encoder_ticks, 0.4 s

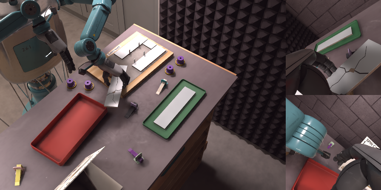R joints 129 18 -80 96 -98 98 -103, 509 -27 250, 0 0 -100, 100 0 0, 96, tips 15 -12 123, 21 106 124, 4 106 125. L joints 124 15 -113 83 76 -85 105, 621 124 76, 1 2 -100, -79 -62 -2, 53, tips 15 -13 124, 23 -81 125, 6 -81 126. Torso joints 224. Base. Camera 1372 -373 1130, -47 40 -79, 68 73 -3
3517,2249,1138,3138,929,3162,874,96,15,-12,123,21,106,124,4,106,125,3456,2222,757,2998,2917,1079,3245,53,15,-13,124,23,-81,125,6,-81,126,224,0,0,2048

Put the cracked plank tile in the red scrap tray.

3517,2250,1138,3140,929,3162,875,96,15,-12,123,21,106,124,4,106,125,3458,2222,757,2999,2917,1079,3245,38,16,-33,121,22,-71,124,6,-69,123,224,0,1,1976
